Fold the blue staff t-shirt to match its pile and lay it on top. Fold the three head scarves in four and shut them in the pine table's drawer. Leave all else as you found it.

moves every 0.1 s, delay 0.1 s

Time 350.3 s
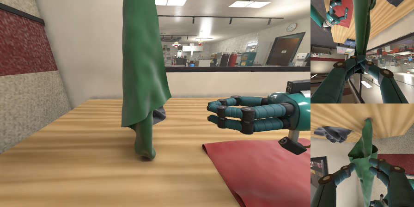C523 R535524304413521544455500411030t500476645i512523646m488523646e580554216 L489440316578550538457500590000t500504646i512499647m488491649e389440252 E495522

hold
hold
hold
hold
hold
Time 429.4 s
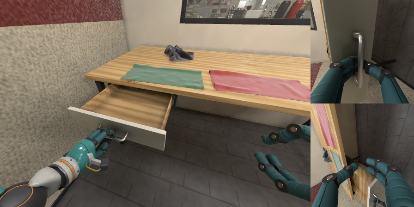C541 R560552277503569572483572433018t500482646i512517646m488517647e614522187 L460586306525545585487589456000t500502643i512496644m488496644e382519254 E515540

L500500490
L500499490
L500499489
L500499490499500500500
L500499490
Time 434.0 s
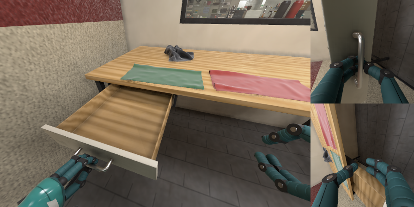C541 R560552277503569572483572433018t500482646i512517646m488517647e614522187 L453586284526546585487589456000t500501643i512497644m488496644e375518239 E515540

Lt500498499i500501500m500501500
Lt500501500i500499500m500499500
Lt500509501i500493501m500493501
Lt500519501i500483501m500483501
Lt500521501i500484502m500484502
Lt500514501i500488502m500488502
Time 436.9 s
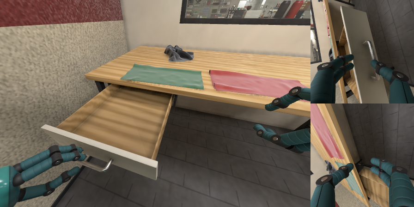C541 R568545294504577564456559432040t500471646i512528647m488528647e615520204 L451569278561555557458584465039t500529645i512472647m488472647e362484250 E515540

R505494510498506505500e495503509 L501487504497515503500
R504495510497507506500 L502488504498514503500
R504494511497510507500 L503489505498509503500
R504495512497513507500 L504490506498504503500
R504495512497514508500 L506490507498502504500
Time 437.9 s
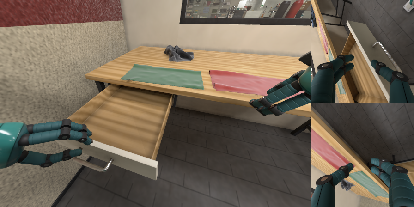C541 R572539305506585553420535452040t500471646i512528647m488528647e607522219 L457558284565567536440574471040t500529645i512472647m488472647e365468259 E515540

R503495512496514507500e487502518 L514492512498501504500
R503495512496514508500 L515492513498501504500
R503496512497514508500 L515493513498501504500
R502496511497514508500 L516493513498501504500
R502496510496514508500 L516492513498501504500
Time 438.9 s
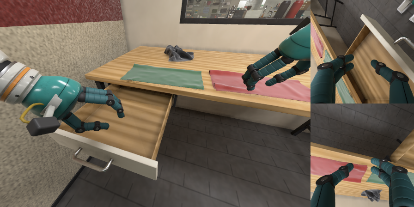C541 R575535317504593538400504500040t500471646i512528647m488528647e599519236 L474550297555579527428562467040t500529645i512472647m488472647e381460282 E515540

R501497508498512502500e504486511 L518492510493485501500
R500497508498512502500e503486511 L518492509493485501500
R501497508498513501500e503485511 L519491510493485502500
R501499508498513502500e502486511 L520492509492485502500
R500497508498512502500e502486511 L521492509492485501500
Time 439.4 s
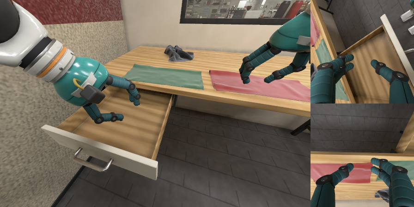C541 R575534321509594532403501524040t500471646i512528647m488528647e601511242 L483546302545585529438553442040t500529645i512472647m488472647e393459292 E515540

R500497508498512502500e501486510 L521492509493485501500
R500498507498512502500e500486510 L522492509493486502500
R500497508499512502500e498489510 L523492509493486502500
R500498508498512502500e497490510 L524493508493485502500
R500498507498512502500e497488510 L524493508493485502500
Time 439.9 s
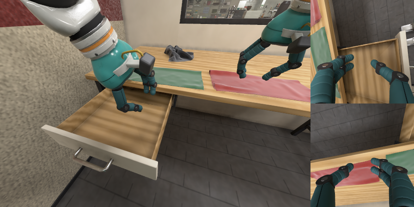C541 R575532326512596526412498548040t500471646i512528647m488528647e600502250 L496541308532591527459540418040t500529645i512472647m488472647e412457301 E515540

R500497507498512501500e495490510 L524491509493485501500
R500498507498512502500e492494510 L524492508492485501500
R499499507498512502500e494493509 L525494508492486502500
R499497507499512502500e496488509 L527492508493486502500
R499498506498512502500e495490509 L526493507493485501500
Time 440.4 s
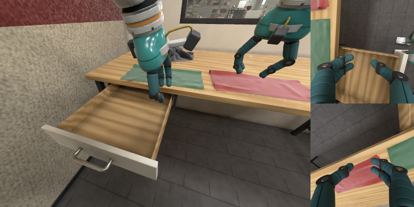C541 R575531330514597519425498566040t500471646i512528647m488528647e597498254 L508538312523595522481527406040t500529645i512472647m488472647e425456305 E515540

R499498506498513502500 L526492508493485501500
R499499506498513501500 L527493508493485502500
R499498507499512501500 L528492508493486502500
R499499506498512502500 L529493508493486502500
R499499505498512502500 L529494508493485501500
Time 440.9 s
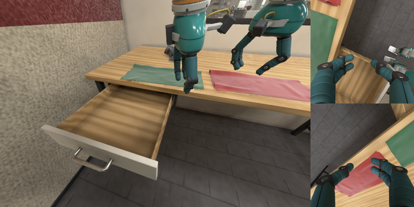C541 R575530333515598512443498582040t500471646i512528647m488528647e593494259 L523533316514598514508513401040t500529645i512472647m488472647e443457306 E515540

R498498505499512502500 L529494508493485501500
R498499505499512502500 L527494508493486502500
R499500504498509501500 L522495506495489502500e528500493
R498500502499505501500 L516497504497493500500
R493499501500502499500 L510498502498497501500
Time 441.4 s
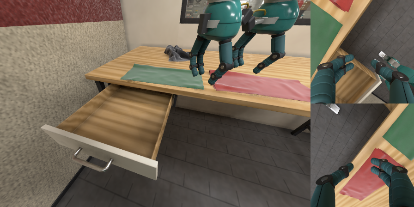C541 R575530335512599505462500593040t500471646i512528647m488528647e588492263 L537530320509599504534501406040t500529645i512472647m488472647e459459304 E515540

R492499500
hold
hold
R496499501
R499499503503499494500
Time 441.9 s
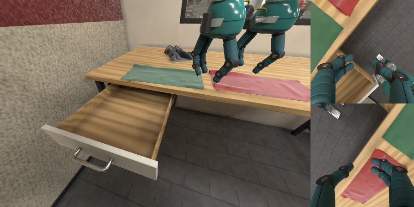C541 R575530335509600503465500593040t500471646i512528647m488528647e588491263 L539530321513599504537499407040t500529645i512472647m488472647e459459304 E515540

R504498505503499493500
R507498506502499493500
R508498506502499494500
R507500504
L499500500
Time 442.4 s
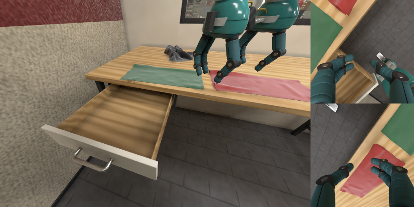C541 R579529338516599507463500593040t500471646i512528647m488528647e588490264 L540530321509600503536500407040t500529645i512472647m488472647e462459303 E515540

R501500501
R500499500501500499500
R500500500
hold
hold
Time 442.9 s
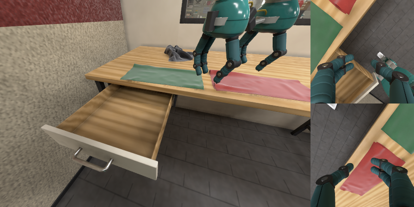C541 R579529338517598507463499593040t500471646i512528647m488528647e588490264 L539530321508600503536500407040t500529645i512472647m488472647e463459303 E515540

hold
B500499501
B502495505
B504489511
B505484516
B507479521
B508475525
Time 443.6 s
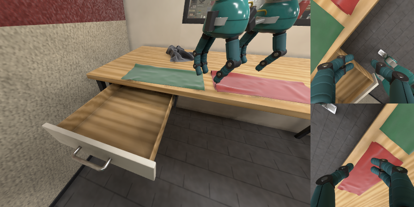C541 R579529338517598507463499593040t500471646i512528647m488528647e588490264 L539530321508600503536500407040t500529645i512472647m488472647e463459303 E515540

B510472529
B511469532
B511467534
B512465535
B512464536
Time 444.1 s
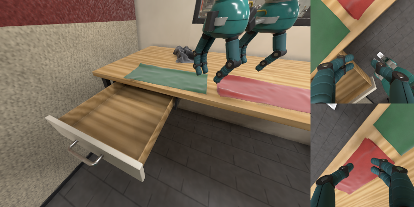C541 R579530338517598507463499593040t500471646i512528647m488528647e588490264 L539530321508600503536500407040t500529645i512472647m488472647e462459303 E515540

B512466535
B512467534
B511469532
B510472529
B508476525
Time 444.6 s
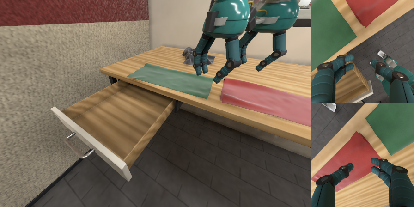C541 R579529338517598507463499593040t500471646i512528647m488528647e588490264 L539530321508600503536500407040t500529645i512472647m488472647e462459303 E515540

B506480521
B505485515
B504490510
B502495505
B502497505
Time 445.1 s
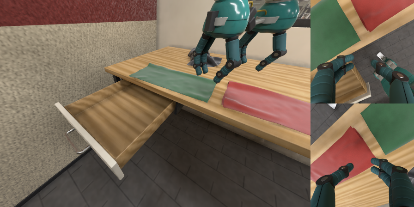C541 R579529338517598507463499593040t500471646i512528647m488528647e588490264 L539530321508600503536500407040t500529645i512472647m488472647e462459303 E515540

B505494513
B511488526
B517482538
B522477548
B526474556
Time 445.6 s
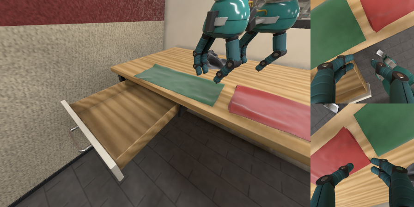C541 R579529338517598508463499593040t500471646i512528647m488528647e588490264 L539530321509600503536500407040t500529645i512472647m488472647e463459303 E515540

B529471564
B531469569
B533467572
B533467572
B532468571
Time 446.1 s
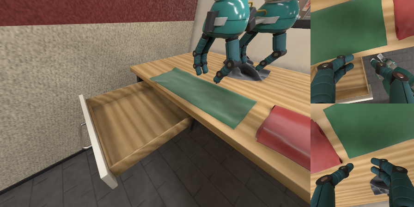C541 R579529338517598507463499593040t500471646i512528647m488528647e588490264 L539530321508600503536500407040t500529645i512472647m488472647e462459303 E515540

B531470568
B528472562
B524475555
B520479546
B516484536
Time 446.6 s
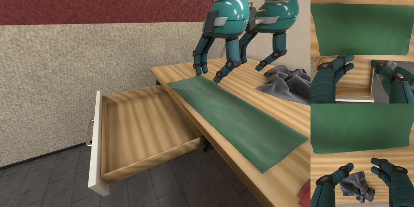C541 R579530338517598507463500593040t500471646i512528647m488528647e588490264 L539530321508600503536500407040t500529645i512472647m488472647e462459303 E515540

B511489524
B505494512
hold
hold
hold
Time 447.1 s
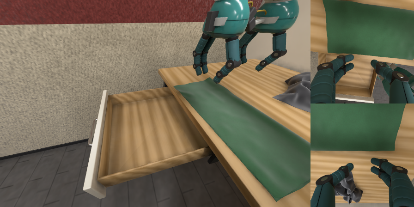C541 R579530338517598507463500593040t500471646i512528647m488528647e588490264 L539530321508600503536500407040t500529645i512472647m488472647e462459303 E515540

hold
hold
hold
hold
hold
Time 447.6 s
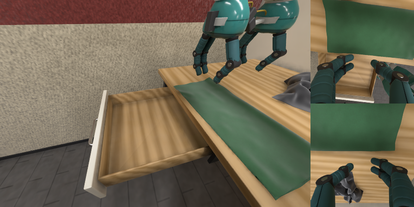C541 R579529338517598507463499593040t500471646i512528647m488528647e588490264 L539530321508600503536500407040t500529645i512472647m488472647e463459303 E515540

hold
E497500
E479500
E451500
E426500
E418500
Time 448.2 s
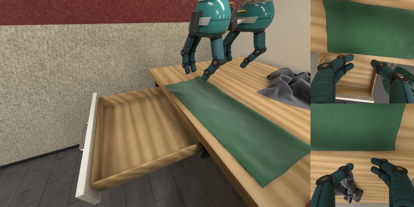C541 R566529347516598509452499588040t500471646i512528647m488528647e583490274 L528530325508600504547500412040t500529645i512472647m488472647e454459298 E508540

E433500
hold
hold
hold
hold
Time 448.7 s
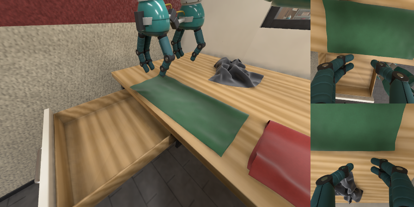C541 R531529360513598513430499571040t500471646i512528647m488528647e568490295 L501530328506600506569500428040t500529645i512472647m488472647e438459282 E492540

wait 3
R501503498499500501500 L501503499
R503506495497501503500 L503506497501501499500
R505511492495502505500 L506511494501502499500
R506514490494503507500 L507514493501502499500
R507517489493503507500 L508516493501502499500
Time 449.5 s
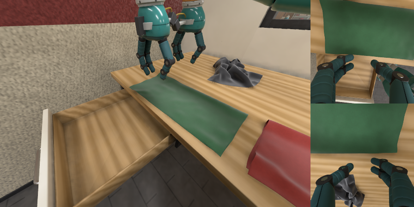C541 R532532358509599509431499572040t500471646i512528647m488528647e570492294 L502533327507599507569500427040t500529645i512472647m488472647e437460282 E492540

R507517489493502507500 L508516494502502499500
R506517489493502508500 L508517493501502498500
R506518489493503507500 L508518494501503498500
R506518489495502504500 L508517494
R505518489498500502500 L508518494
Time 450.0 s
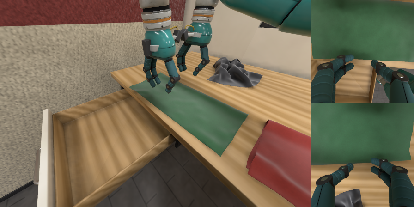C541 R535542351495600496435500576040t500471646i512528647m488528647e575499291 L507542323510599509565500424040t500529645i512472647m488472647e438466282 E492540

R505518489499500501500 L508518494
R505519490499500501500 L507519495
R503520494 L504520497e507508500
R501521498 L502520499
R500517499 L501516500
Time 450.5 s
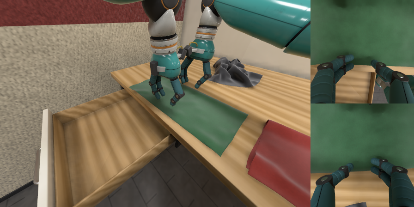C541 R537552346492599493435500576040t500471646i512528647m488528647e579506286 L511552320511599509565500424040t500529645i512472647m488472647e442472282 E492540

R500510500 L500511500
R500504500 L499505500
hold
L500500500
hold
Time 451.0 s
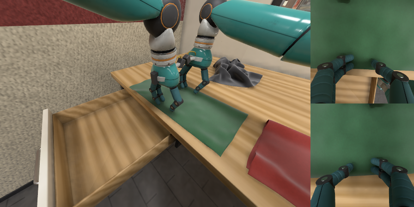C541 R538557346492599493435500576040t500471646i512528647m488528647e579508285 L511557320511599509565500424040t500529645i512472647m488472647e443475282 E492540

R499501500
R499502500 L500501500
R500503500 L500502500
R500503500 L500503500
R500503500 L501504500
R500503500 L501504500
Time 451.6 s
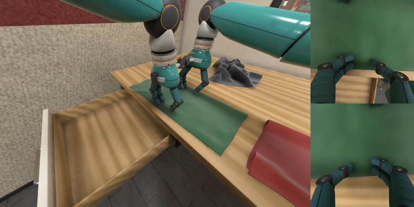C541 R537558346492599493435500576040t500471646i512528647m488528647e578508285 L511558321511599509565500424039t500529645i512472647m488473646e443475282 E492540

R500504500
R500504500 Lm500498501
R500504499
R500504499
Rm500501501
hold
Lm500498502
Rt500504500i500496500m500497501 Lt500496500i500504500m500502501
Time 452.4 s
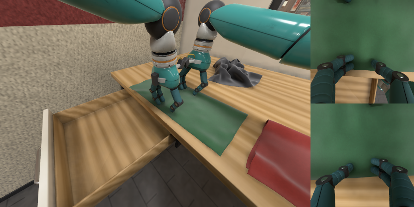C541 R537559346492600494435499576040t500471645i512528647m488527646e578508285 L511558321510599509565500424039t500529645i512472647m488473646e444475282 E492540

Rt500505500i500495500m500496501 Lt500495500i500505500m500504501
R500503499t500505500 L500503500i500505500
R501503499t500505500i500495500m500496500 L500502499t500495500i500505500m500504501
Rt500505500i500495500m500496500 Lt500496500i500505500m500504500
Rt500505500i500495500m500496500 Lt500496500i500505500m500505500
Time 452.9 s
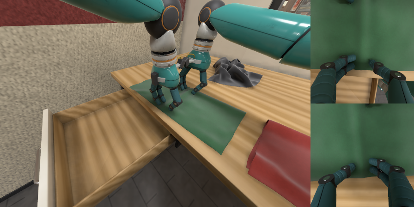C541 R537559346492600494435499576030t500476646i512522647m488524646e578508285 L511558321510599509565501424029t500523645i512478647m488475646e443475282 E492540

R501502500t500505500i500495500 Lt500496500i500505500
Rt500505500i500495500m500496501 Lt500496500i500505500m500504500
R501503500t500505500i500495500 Lt500496500i500505500m500504500
Rt500505500i500495500m500496501 L501503499t500496500i500505500
Rt500505500i500495500m500496500 Lt500496500i500505500m500504501
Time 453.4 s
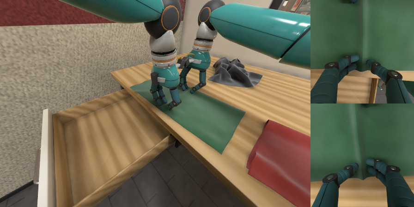C541 R537559346492599494435499576016t500484646i512514647m488520646e578508285 L511558321510599509565500424016t500516645i512486647m488480646e443475282 E492540

Rt500505500i500495500m500495500 Lt500496500i500505500
R501504499t500505500i500495500m500495500 Lt500496500i500505500m500504501
Rt500505500i500495500 L501504499t500496500i500505500m500504500
Rt500506500i500495500m500496500 Lt500496500i500506500m500505500
Rt500506500i500494500m500496501 Lt500496500i500506499
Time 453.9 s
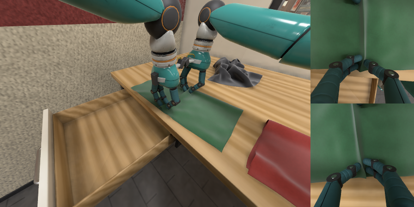C541 R537559346492599494435499576006t500489646i512510647m488515646e578508285 L511558321510599509565500424006t500511645i512492647m488484646e443475282 E492540

Rt500502499i500493499m500496500 L500503499t500495500i500506499m500504500
Ri500497499m500495500 Lt500495500i500505500m500504501
Rm500495500 L500504499t500495500
Rm500495500 Lt500499499m500504500
R502503499m500495500 L500504499i500503498m500505500
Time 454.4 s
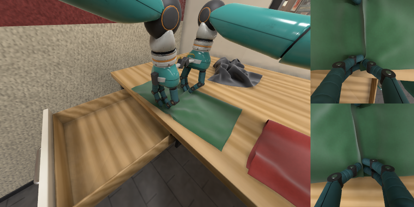C541 R537559346492599494435499576002t500490646i512508648m488510646e578508285 L511558321511599509565500424000t500508647i512495648m488488647e443475282 E492540

Rm500495500 Lm500505500
R501504499m500495500 Lm500505500
Rt500501499m500499500 Lt500493497i500507497m500503498
Rt500508497i500493497m500496498 L501503498t500486494i500512495m500507497
R502504499t500514494i500488495m500491496 Lt500481490i500517492m500511494
Rt500519491i500485493m500488494 L500503499t500482491m500511495
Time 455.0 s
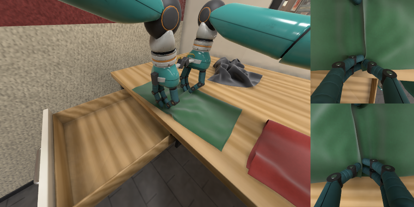C541 R537559346492599494435499576001t500489646i512508647m488506646e578508285 L511558321511599509565500424000t500509646i512496647m488491646e443475282 E492540

Ri500485493
R501503500 L500503500
hold
R501504500
L499504499
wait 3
R501505500 L500505500
hold
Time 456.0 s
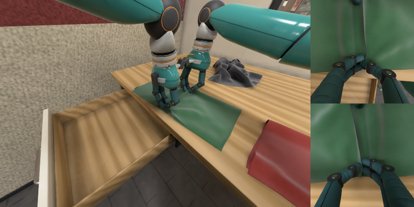C541 R537559346492599494435500576000t500491646i512507647m488506646e578508285 L511558321511599509565500424000t500507645i512496647m488495644e443475282 E492540

R501504500 L499504499
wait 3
L499504500
hold
hold
R501502500 L499502500
R501499500 L499500500
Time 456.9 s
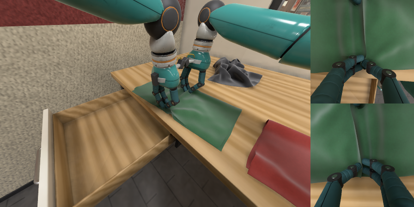C541 R537559346492599493435500576000t500491646i512507647m488506646e578508285 L511558321511599509565500424000t500507645i512496647m488495644e443476282 E492540

R501495500 L499496499
R501491500 L499492499
R501489500 L500489500501500500500
R501490500 L500490500
R501491500 L500491499
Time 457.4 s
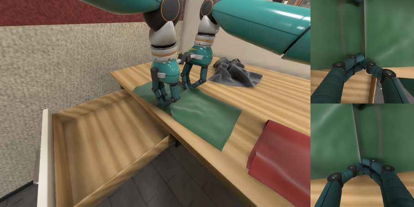C541 R537555346492599493435500576000t500491646i512507647m488506646e579507285 L511554321511599510565501424000t500507645i512496647m488495644e442473282 E492540

R501491500 L499491499
R501490500 L499491499
R500490500 L500491499500500499500
R500491500 L500491500
R501491500 L499491500
